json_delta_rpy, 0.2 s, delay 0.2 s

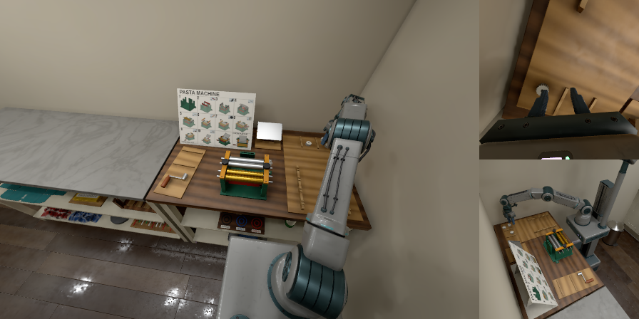R 705 -218 66, -3 9 -100, -48 87 10, 44. Base. Camera 1 161 657, 65 9 -75, 14 -99 0

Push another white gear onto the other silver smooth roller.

{"arm": {"position": {"x": 3.5, "y": -5.2, "z": -1.0}, "rotation": {"roll": -1.0, "pitch": -0.4, "yaw": 0.4}}}
